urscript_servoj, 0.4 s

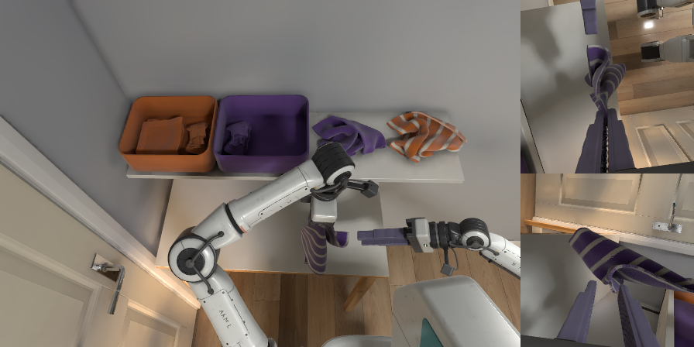R joints 59 49 -59 119 -74 44 -125, 414 19 986, 8 91 -40, 0 40 91, 31. L joints 132 32 -98 92 -57 107 -29, 406 162 1124, 0 9 -100, -100 1 0, 3. Torso joints 298. Base. Camera 61 202 1923, 51 11 -86, 6 -99 -8
servoj([1.0297, 0.8606, -1.0362, 2.0703, -1.2948, 0.7723, -2.1801]) # right
rq_move(193) # right
servoj([2.2960, 0.5574, -1.7024, 1.6144, -0.9864, 1.8745, -0.4989]) # left
rq_move(248) # left
set_torso([0.298])
set_base([0.000, 0.000, 0.0000])

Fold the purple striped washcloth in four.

servoj([1.0269, 0.8286, -1.0478, 2.0734, -1.3522, 0.7458, -2.4086]) # right
servoj([2.2964, 0.5567, -1.7021, 1.6125, -0.9853, 1.8758, -0.4996]) # left
rq_move(245) # left
set_base([0.000, 0.000, -0.0001])
